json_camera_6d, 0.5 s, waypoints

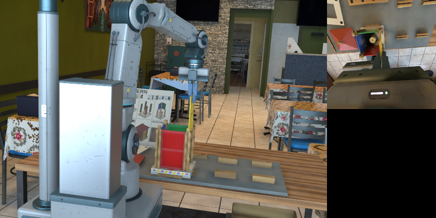R 109 -35 1417, -5 98 17, 98 8 -20, 3. Base. Camera 504, 5 -98 -17
{"arm": {"position": [0.109, -0.035, 1.417], "rotation": [0.214, -0.160, 0.964, 0.976, 0.082, -0.203], "gripper": 0.003}, "base": [0.000, 0.000, 0.000]}

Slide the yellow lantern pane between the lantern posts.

{"arm": {"position": [0.105, 0.047, 1.432], "rotation": [0.215, -0.160, 0.963, 0.976, 0.082, -0.204], "gripper": 0.000}, "base": [0.000, 0.000, 0.000]}
